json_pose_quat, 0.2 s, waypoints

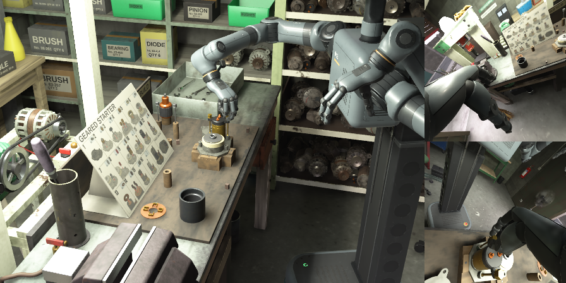R 480 -153 963, -2 4 -100, -59 80 4, 9, tips 17 35 123, 25 59 125, 6 61 124, -13 41 66. L 249 423 1249, 0 1 -100, -100 0 0, 96, tips 17 13 122, 29 -106 123, 6 -107 125, -18 -107 121. Base. Camera 677 1584 1848, -7 -87 -49, -100 8 -1
{"right": {"position": [0.480, -0.153, 0.963], "rotation": [0.005, 0.313, -0.950, -0.020], "gripper": 0.009, "thumb": [0.017, 0.035, 0.123], "index": [0.025, 0.059, 0.125], "middle": [0.006, 0.061, 0.124], "ring": [-0.013, 0.041, 0.066]}, "left": {"position": [0.249, 0.423, 1.249], "rotation": [0.001, -0.707, 0.707, 0.004], "gripper": 0.096, "thumb": [0.017, 0.013, 0.122], "index": [0.029, -0.106, 0.123], "middle": [0.006, -0.107, 0.125], "ring": [-0.018, -0.107, 0.121]}, "base": [0.000, 0.000, 0.000]}

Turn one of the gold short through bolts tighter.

{"right": {"position": [0.480, -0.152, 0.963], "rotation": [0.002, 0.173, -0.985, -0.021], "gripper": 0.000, "thumb": [0.020, 0.058, 0.114], "index": [0.024, 0.048, 0.120], "middle": [0.006, 0.049, 0.119], "ring": [-0.013, 0.041, 0.063]}, "left": {"position": [0.249, 0.422, 1.249]}}
